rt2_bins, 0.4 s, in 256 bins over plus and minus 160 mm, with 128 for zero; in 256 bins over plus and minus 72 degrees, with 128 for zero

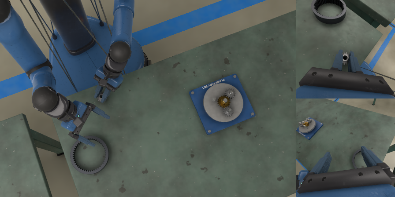R 506 -144 188, 60 37 -71, 52 -86 0, 94. L 371 -74 38, 27 -62 -74, -92 -39 0, 21. Base. Camera 733 -98 1387, -19 13 -97, 53 85 1

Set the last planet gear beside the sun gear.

0 128 128 128 128 128 128 0 145 152 164 128 128 135 254 128 128 128
